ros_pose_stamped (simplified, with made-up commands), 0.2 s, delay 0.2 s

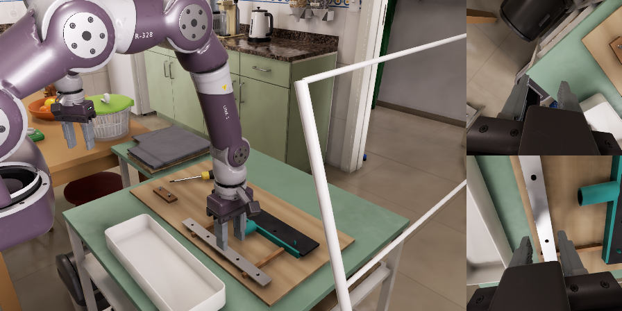R 462 -190 71, -1 0 -100, 100 0 -1, 41. L 329 294 185, 0 0 -100, 60 -80 0, 46. Base. Camera 21 -712 616, 59 68 -44, 75 -66 -1
right_pose: {position: {x: 0.4615, y: -0.1903, z: 0.0709}, orientation: {x: -0.706, y: -0.708, z: 0.001, w: 0.003}}
right_gripper: {position: 0.0414}
left_pose: {position: {x: 0.3290, y: 0.2941, z: 0.1850}, orientation: {x: 0.949, y: 0.315, z: -0.001, w: 0.001}}
left_gripper: {position: 0.0464}
base: {forward: 0.0000, left: 0.0000, turn_left: 0.000}

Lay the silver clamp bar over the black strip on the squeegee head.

right_pose: {position: {x: 0.4628, y: -0.1895, z: 0.0373}, orientation: {x: -0.706, y: -0.708, z: 0.001, w: 0.003}}
right_gripper: {position: 0.0415}
left_pose: {position: {x: 0.3292, y: 0.2940, z: 0.1849}, orientation: {x: 0.949, y: 0.315, z: -0.002, w: 0.001}}
base: {forward: -0.0001, left: -0.0002, turn_left: 0.000}
